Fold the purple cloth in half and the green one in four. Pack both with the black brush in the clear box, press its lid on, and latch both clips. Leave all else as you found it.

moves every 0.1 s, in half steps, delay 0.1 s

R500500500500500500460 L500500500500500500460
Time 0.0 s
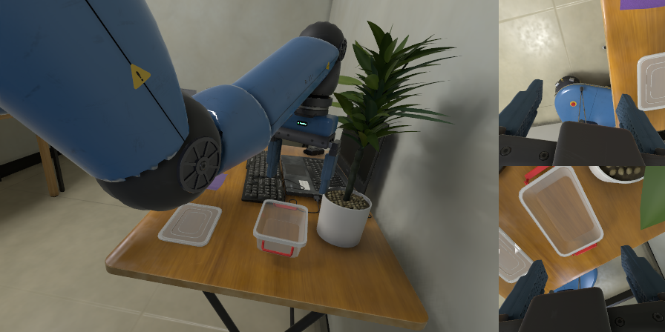C522 R527553360500600500586500449094e483518298 L434555409500600500586500449094e389522348

R483504503504500499460 L487502496505500497460
R460508509509500494460 L467506490512500492460
R437520513512498492500 L445518480514498490500
R419534512514498492460 L430532471514498488460
R409542510512500492460 L421542466512498492463
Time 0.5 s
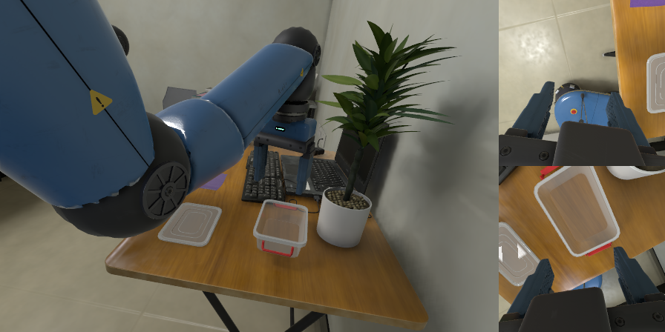C522 R514558363505600508586500449063e474524292 L424559405507599510586499449052e378529337

R406542506507500495465 L417542463507498495500
R404540501504498499500 L418538461502498498500
R405536499500498500500 L416534457497498504500
R401530495497498504500 L415528452493496507500
R398524492495498505500 L413520450491496506500
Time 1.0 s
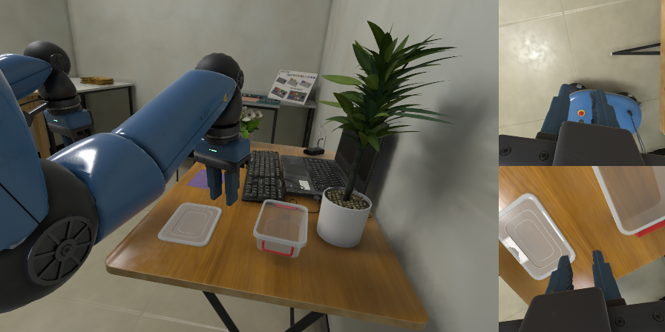C522 R487568363507599510587499450028e462530283 L400569394507599510587499451030e364534318

R397518488493498505500 L412514448489498506500
R397512486493498505500 L410510445488498508500
R395508483491500506500 L414510448490498508500
R397506484491500506500 L419516453493498507500
R399510488493498507500 L435522464493498505500
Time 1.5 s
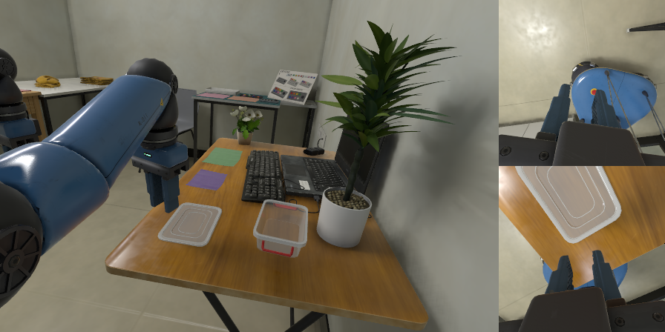C522 R459571359503600503587499451028e455531280 L376573380502600502588499453030e360533303

R402516491495498505500 L458528476
R422520494495498503500 L478522488
R448526497 L491510496500500502500
R474522499
R492510499
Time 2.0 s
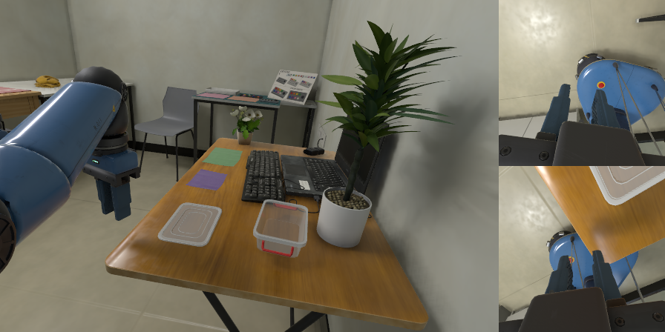C522 R440577358501600500588499452028e451531280 L370577376500600500589500454030e360533298

L502498500
R500498500
hold
hold
hold
B501503496
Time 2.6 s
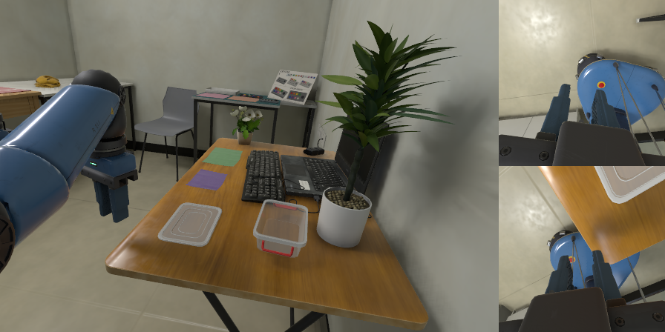C522 R440577358500600500588500452028e451531280 L370577377500600500589500454030e360533299

B503509491
B505515485
B506521479
B508527473
B510532468
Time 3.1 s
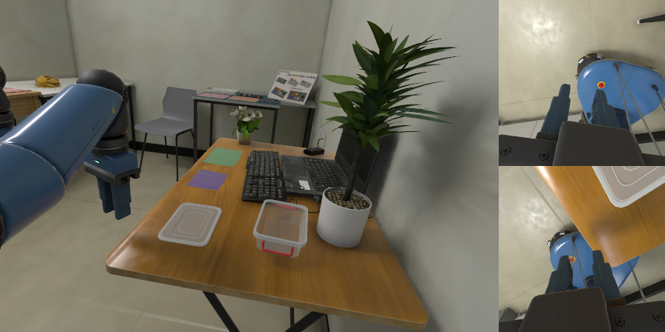C522 R440577362500600500584500446028e445531283 L371577385500600500585500448030e355533308

B512536463
B514541457
B516546452
B518550448
B519554444
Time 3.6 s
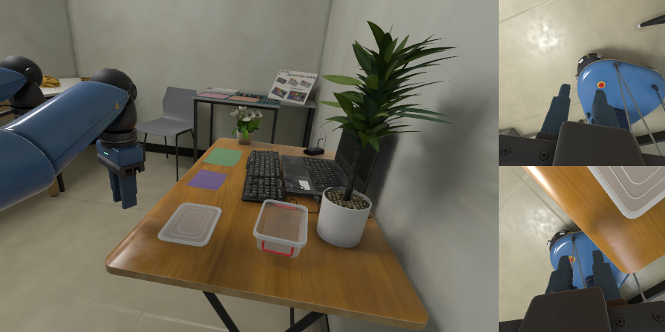C522 R440577373500600500574500433028e432531295 L376577408500600500575500434030e348533335

B520557441
B521560438
B523562435
B524564433
B524566430
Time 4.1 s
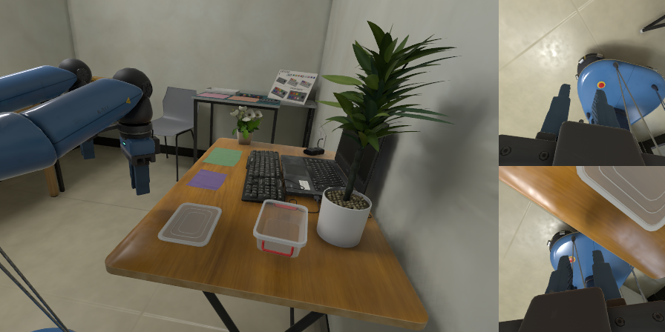C522 R444577389500600500556500417028e417531315 L390577438500600500557500418030e345533374

B524567429
B525567429
B525567430
B524567430
B524566431
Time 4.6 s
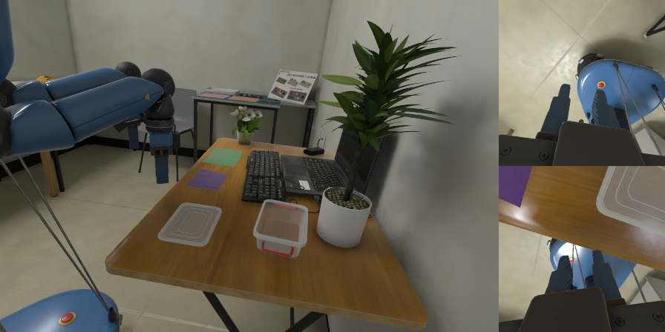C522 R452577404500600500531500405028e406531340 L414577466500600500533500405030e353533417

B524565432
B523563434
B521560437
B520558440
B519555443
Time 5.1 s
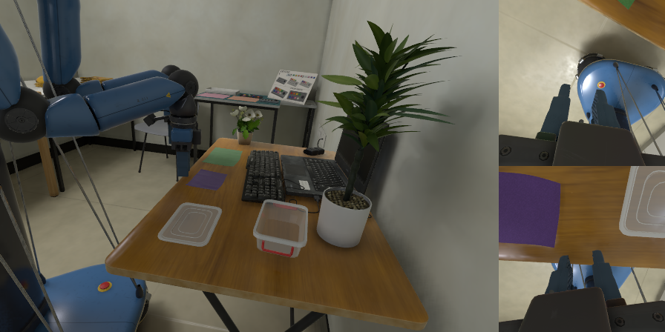C522 R463577416500600500506500400028e403531366 L442577486500600500508500400030e370533453

B518550447
B516546451
B514543456
B513538461
B511533466
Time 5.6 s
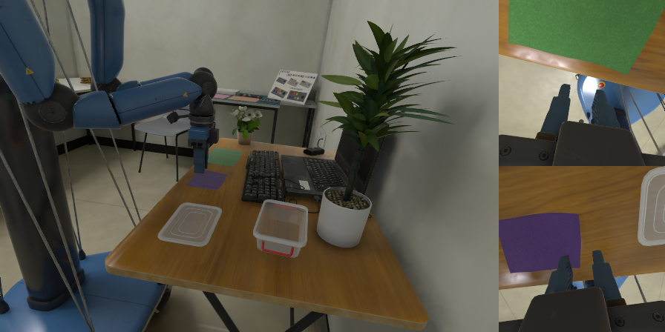C522 R473577423500600500488500401028e405531384 L465577495500600500490500401030e389533475

B509528471
B507522477
B505516484
B503510489
B501505495
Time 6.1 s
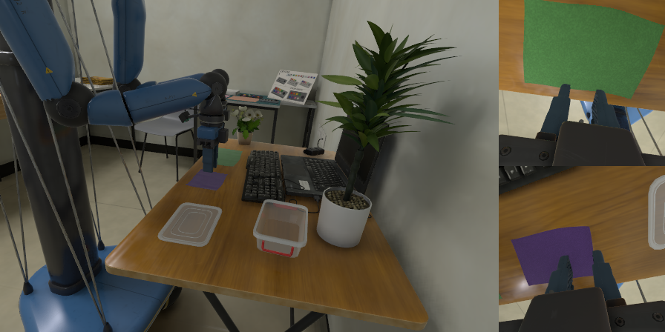C522 R478577425500600500480500402028e406531392 L476577498500600500482500402030e398533484

hold
hold
hold
hold
R493502517 L505512497500498500500
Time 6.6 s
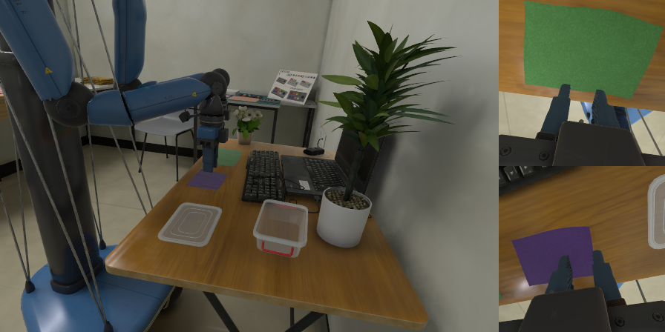C522 R478577425500600500480500402028e406531392 L475577498500600500482500402030e398533485

R484506536 L508522491500496500500
R477512549 L506522491
R474516554 L503516494500498500500
R480518545 L503510496
R487516530
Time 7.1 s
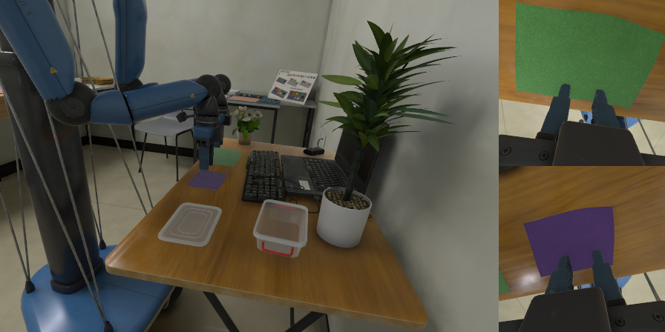C522 R473581437500600499480499402028e405531395 L477582496500600500484500401030e398533485

R493508515
hold
R500500500
hold
R502502500
R510516500500496500500
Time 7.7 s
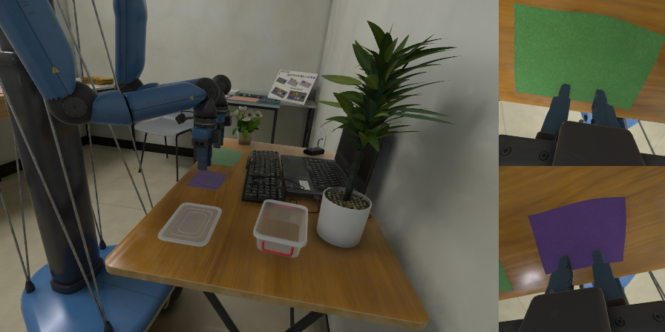C522 R472582439500600500480500402028e405531396 L477582496500600500484500401030e398533485

R518530501500492500500
R516534501500494500500
R510532500500496500500
R504528501
R502522500
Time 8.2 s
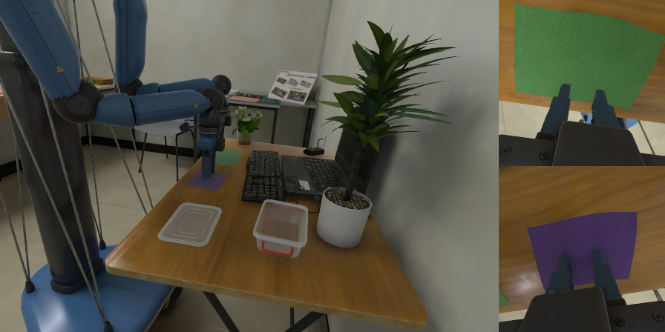C522 R475590439500600499485499401028e408530397 L477582496500600500484500401030e398533485

R500512500
hold
hold
R498504500500500500490
R498504500500500500490
R498504500500500500490
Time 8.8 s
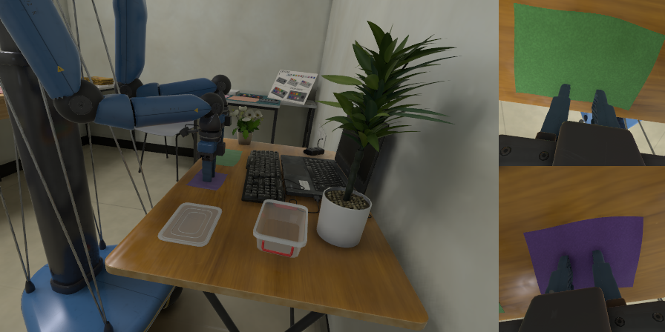C522 R475592439500600500485500401028e408530397 L477582496500600500484500401030e398533485

hold
R500504500500500500491
R500504500500500500491
R498504498500500500495
hold
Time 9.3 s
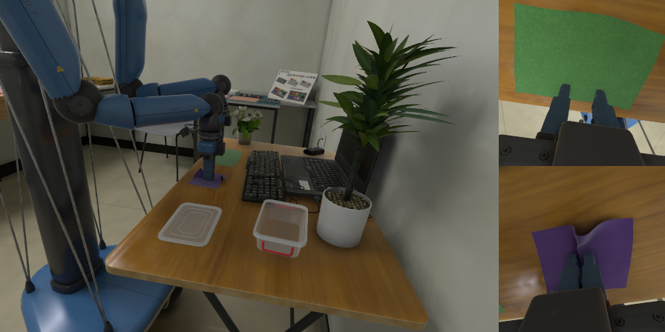C522 R475592439500600500485500401008e408530397 L477582496500600500484500401030e398533485

hold
hold
R500504500
hold
hold
R500486502506500499500
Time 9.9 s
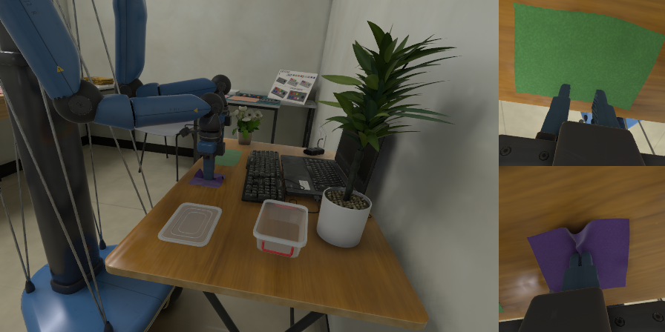C522 R475592439500600500485500401002e408530397 L477582496500600500484500401030e398533485

R499466504513502498500
R501446506517506497500
R501436508521506498500
R501434508521506498500
R501448504517504497500
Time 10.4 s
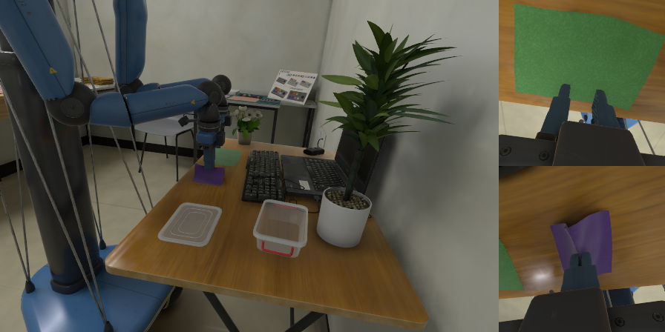C522 R476580441503599514481515403002e405531393 L477582496500600500484500401030e398533485

R498488489514502499500
R494526475513502498500
R493540462
R492536456504500499500
R490534454
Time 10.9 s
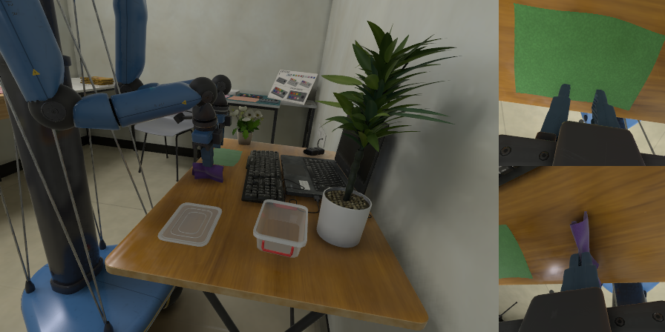C522 R474581435505597525480525405002e398533388 L477582496500600500484500401030e398533485

R490536454500500500518
R491532460
R493528468
R497516481
hold
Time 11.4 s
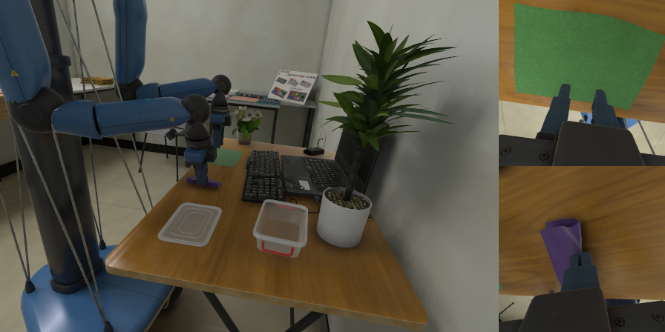C522 R472590424505597526480526406011e393534385 L477582496500600500484500401030e398533485

hold
hold
hold
hold
R497482495496500499500 L516514499500496500500
R493468493492500501503 L533528498500492500500
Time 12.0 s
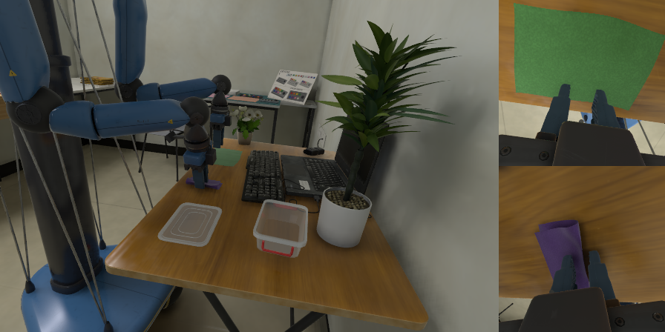C522 R472589424505597525480525405020e393534385 L477583496500600500484500401030e400533485

R491470496485500503500 L533534498500492500500
R489480502479500506500 L524534500
R487486504477500506500 L514530500500498498500
R487492504477500504500 L504524499
R489494502481500503500 L498514500
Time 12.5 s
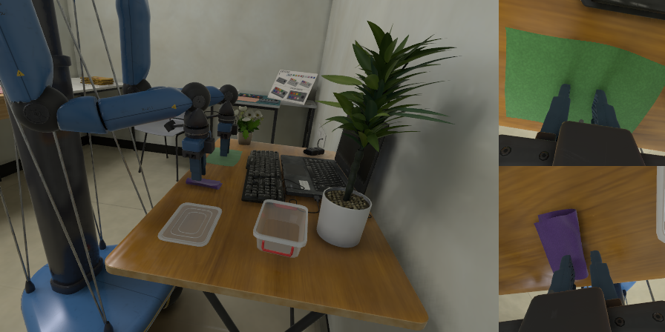C522 R469583424502600508479508403023e396533387 L484592495500600500489500401030e404534486

R492496501487500504500 L498506500
R498498502
hold
hold
hold
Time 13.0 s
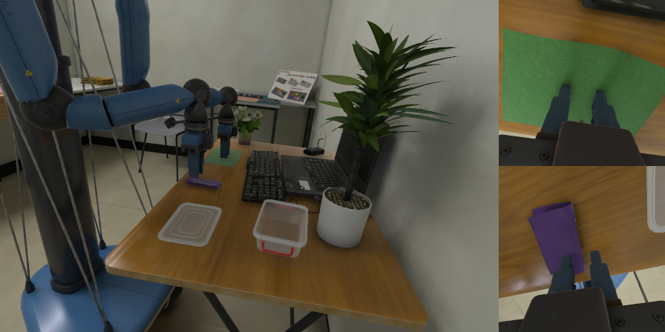C522 R468582424500600500479500402023e397533388 L484592495501600500489500401030e404534486

L498506500500500500490
L498506500500500502490
L498506500500500502490
hold
L500506500500500500490
L500506500500500500490
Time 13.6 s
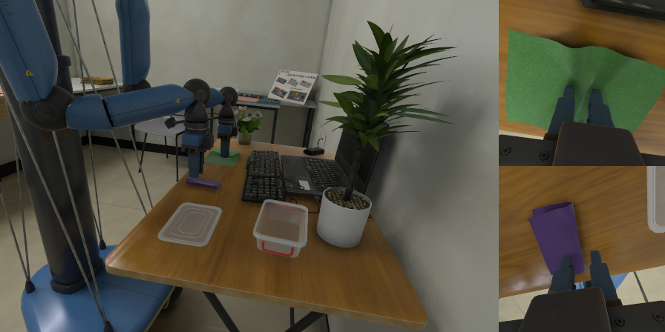C522 R468582424500600500479500402023e397533388 L484592495500600500489500401011e405534486

L498506500500500500495
L498506500500500500495
hold
hold
L499478506506502501500
L500448510512504500500
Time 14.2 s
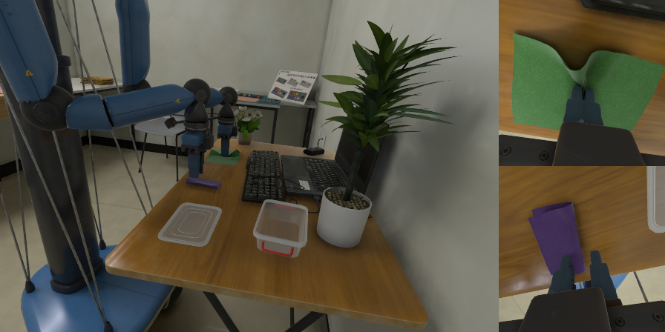C522 R468582424500600500479500402023e397533388 L484592496500600501489501401002e404534486

L504424513517506497495
L501412514521506498500
L501412514521506498500
L502424511519504497500
L499472496514502499500
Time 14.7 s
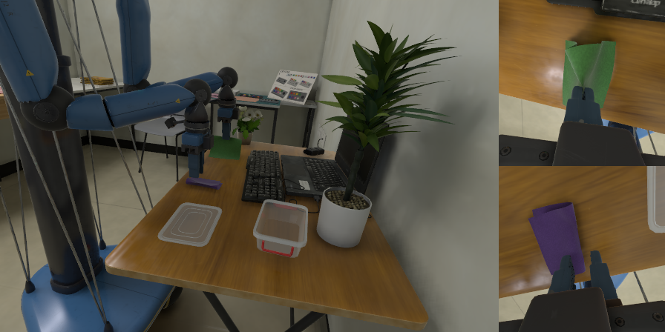C522 R468582424500600500479500402023e397533388 L485570499504598518484518403002e406534487

L496518479510502500500
L494536466508502499500
L493536460504500499500
L493534460
L493534458500500500500
